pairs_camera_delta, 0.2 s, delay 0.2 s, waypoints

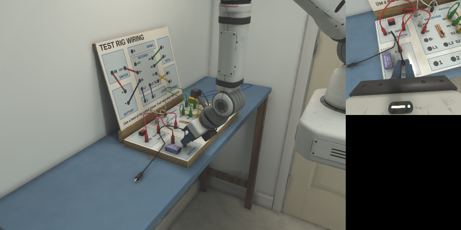R 44 81 938, -47 52 71, 67 -31 68, 10. Base. Camera 1346, 0 -90 -43

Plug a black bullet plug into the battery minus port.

position x=+0 y=+14 z=+7 rotation rx=-0.1 ry=+0.0 rz=-0.1 grip=-10 | base forward=+1 left=+0 turn_left=+0.0
